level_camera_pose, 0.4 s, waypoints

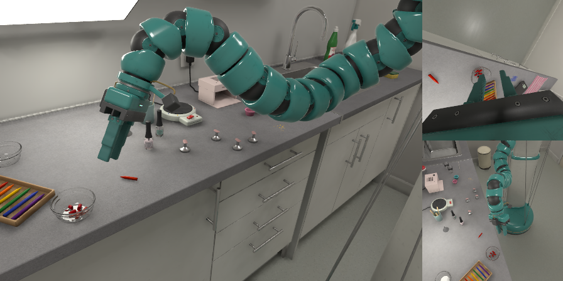R -170 323 514, -30 87 -39, -12 -44 -89, 32. Camera 497, 3 48 88, 100 -7 0
R457581378470587461488456411032

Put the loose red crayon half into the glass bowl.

R458597415452588506484498401032
